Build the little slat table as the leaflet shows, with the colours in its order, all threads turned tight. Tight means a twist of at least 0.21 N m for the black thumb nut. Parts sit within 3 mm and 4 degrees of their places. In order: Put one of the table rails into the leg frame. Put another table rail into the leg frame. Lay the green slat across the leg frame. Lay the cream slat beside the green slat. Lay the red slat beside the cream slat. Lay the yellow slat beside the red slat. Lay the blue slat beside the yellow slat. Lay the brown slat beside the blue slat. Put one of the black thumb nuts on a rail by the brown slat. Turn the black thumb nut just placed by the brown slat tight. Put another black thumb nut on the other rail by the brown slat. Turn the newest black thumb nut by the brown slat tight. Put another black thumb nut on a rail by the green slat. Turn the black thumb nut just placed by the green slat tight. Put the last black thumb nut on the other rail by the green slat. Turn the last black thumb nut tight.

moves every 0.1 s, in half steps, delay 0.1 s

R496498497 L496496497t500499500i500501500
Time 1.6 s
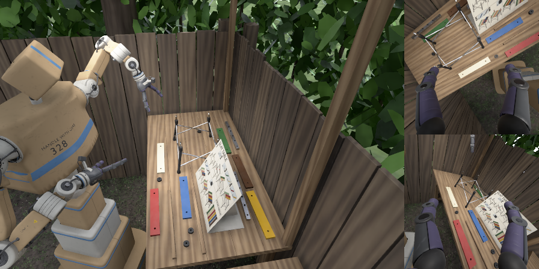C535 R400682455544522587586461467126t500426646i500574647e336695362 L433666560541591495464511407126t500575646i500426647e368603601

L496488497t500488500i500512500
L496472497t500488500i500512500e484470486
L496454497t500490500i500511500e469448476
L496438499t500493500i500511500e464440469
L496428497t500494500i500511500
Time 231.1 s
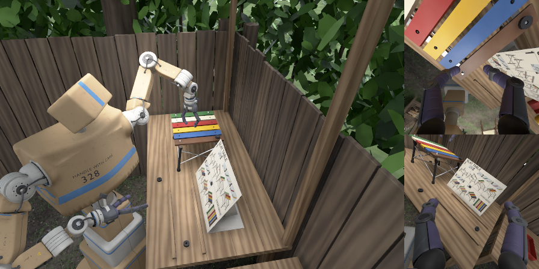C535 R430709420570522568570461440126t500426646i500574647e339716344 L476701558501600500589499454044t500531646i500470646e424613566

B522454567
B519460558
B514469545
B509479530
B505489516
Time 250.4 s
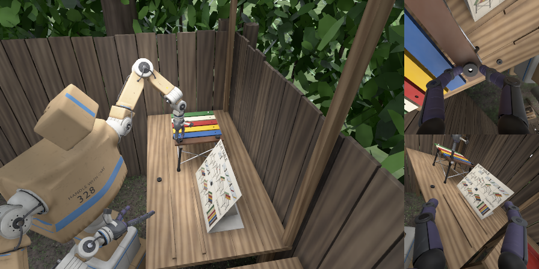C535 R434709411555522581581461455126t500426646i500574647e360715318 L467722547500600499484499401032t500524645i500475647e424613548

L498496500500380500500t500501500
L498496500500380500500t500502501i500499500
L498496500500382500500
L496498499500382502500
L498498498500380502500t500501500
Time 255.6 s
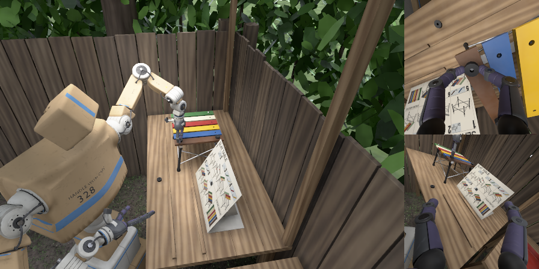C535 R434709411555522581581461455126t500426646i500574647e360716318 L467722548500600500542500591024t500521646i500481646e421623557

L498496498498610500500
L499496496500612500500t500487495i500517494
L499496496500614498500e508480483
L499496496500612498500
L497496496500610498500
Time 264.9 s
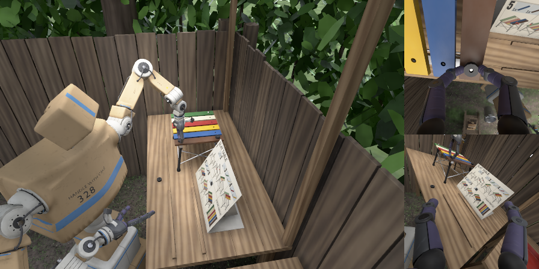C535 R434709411555522581581461455126t500426646i500574647e360715318 L468722547500600500512500401024t500520646i500479647e425614548

L494496497500612500500
L494498497500588500500
L494498499500546500500
L496496499
hold
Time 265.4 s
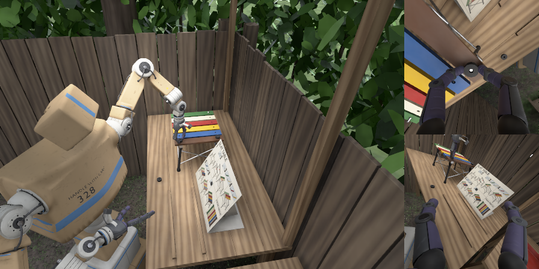C535 R434709411555522581581461455126t500426646i500574647e360716318 L467722547501600500445501416024t500520646i500479647e426612545

hold
Lt500493498i500511497
L496496499500500500500t500499500i500501500
Lt500502500i500498500
L494498499498492502500t500504500i500496500
L494498497498454502500t500506499i500495499
L496498497500412500500
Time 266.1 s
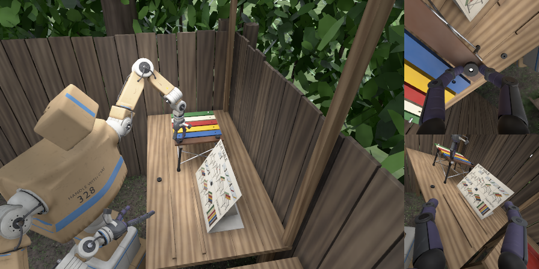C535 R434709411555522581581461455126t500426646i500574647e360716318 L467722547500600499450499413031t500523646i500475647e425612546

L498496500500390500500t500502500i500498499
L498496500500384500500i500500499
L498496500500382500500i500501500
L498496498502382500500
L498496498500384500500e499510510
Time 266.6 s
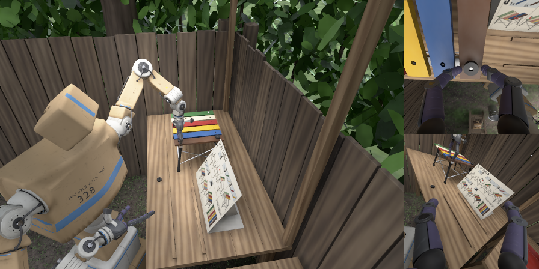C535 R434709411555522581581461455126t500426646i500574647e360716318 L467722547500600499545499411036t500527646i500474646e423616550

L496498499500386500500
L496498499500384500500
L498496500500382502500
L498496498500382502500
L498496498500382500500
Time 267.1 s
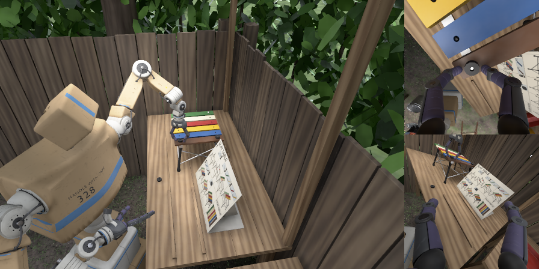C535 R434709411555522581581461455126t500426646i500574647e360715318 L467722547500600499600500493036t500527646i500474646e422619554

L496498497502382500500
L496498499500384500500
L498496500500384500500
L498496500500384500500
L498496498500384502500
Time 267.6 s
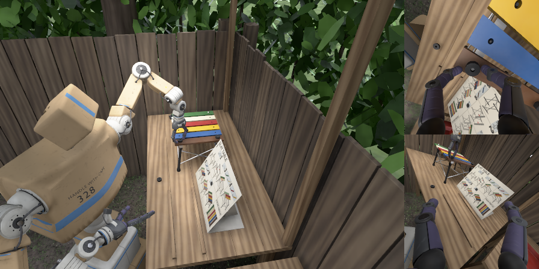C535 R434709411555522581581461455126t500426646i500574647e360715318 L467722547500600500556500583036t500527646i500474646e420624557

L496498497500384502500e501512506
L496498499500384500500
L496498499500382500500
L498496498500382500500
L498496500500382502500
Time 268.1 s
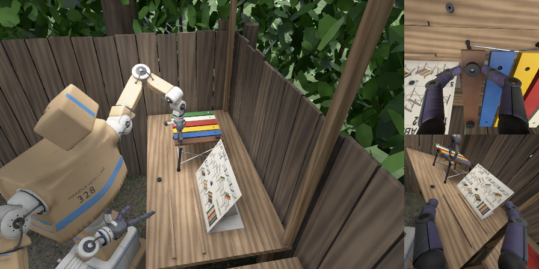C535 R434709411555522581581461455126t500426646i500574647e360716318 L467722547500600499457501590036t500527646i500474646e420627560

L496496499500386502500
L496496499500392500500
L498496498500430500500
L498498498500472500500
hold
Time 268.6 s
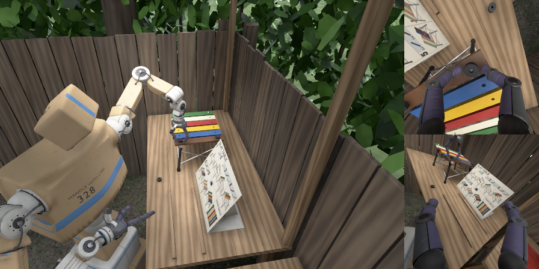C535 R434709411555522581581461455126t500426646i500574647e360716318 L467722547500600499404500529036t500527646i500474646e419630561

hold
Lt500495500i500505500
hold
Lt500495500i500505500
Lt500495500i500505500
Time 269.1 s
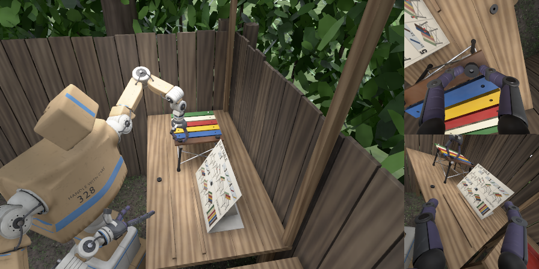C535 R434709411555522581581461455126t500426646i500574647e360716318 L467722547500600499404500529026t500521646i500478647e419630561

Lt500499500i500501500
Lt500490496i500515494
Lt500480491i500529486
Lt500474487i500537480
L496496499500508500500
L498496500500544500500t500475488
L498496500500582498500
